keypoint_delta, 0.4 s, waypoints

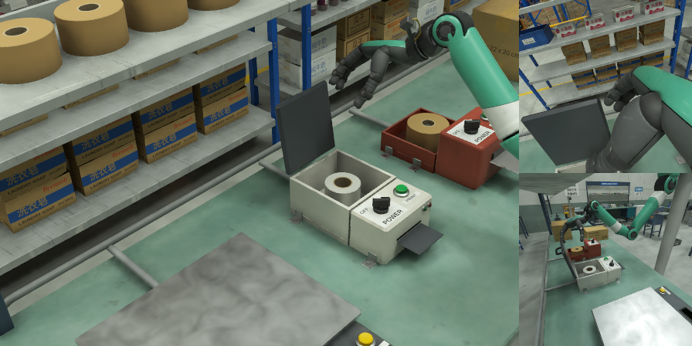R 171 702 1326, -63 73 -24, -34 2 94, 94, tips 21 1 153, 30 115 155, 6 115 155. Camera 913, -3 57 82, 100 5 0

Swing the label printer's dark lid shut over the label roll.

R446499514501501497499500506t500499500i501499500m500500500
